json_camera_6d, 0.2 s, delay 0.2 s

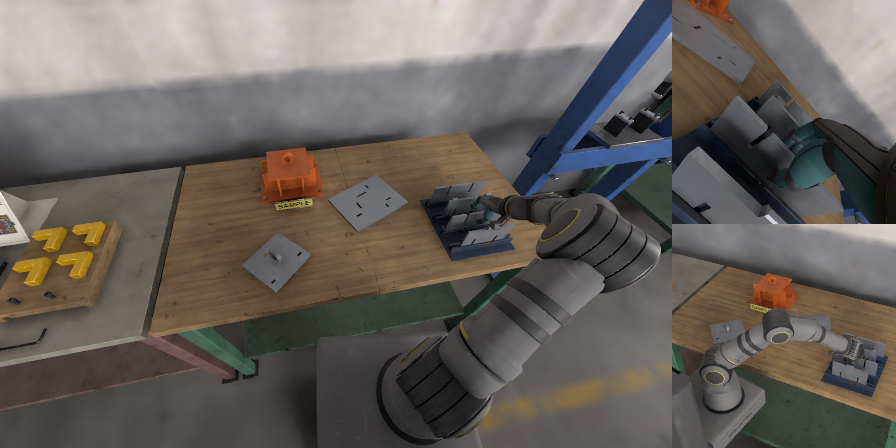R 427 -20 809, -1 54 84, -20 -83 52, 13, tips 13 26 104, 20 52 105, 5 52 105. Base. Camera 696, 0 -61 -79
{"arm": {"position": [0.427, -0.020, 0.809], "rotation": [-0.980, 0.159, -0.117, -0.197, -0.828, 0.524], "gripper": 0.013, "thumb": [0.013, 0.026, 0.104], "index": [0.020, 0.052, 0.105], "middle": [0.005, 0.052, 0.105]}, "base": [0.000, 0.000, 0.000]}

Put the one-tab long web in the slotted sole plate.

{"arm": {"position": [0.427, -0.020, 0.809], "rotation": [-0.980, 0.158, -0.117, -0.197, -0.828, 0.524], "gripper": 0.002, "thumb": [0.013, 0.032, 0.104], "index": [0.020, 0.045, 0.105], "middle": [0.005, 0.045, 0.105]}, "base": [0.000, 0.000, 0.000]}
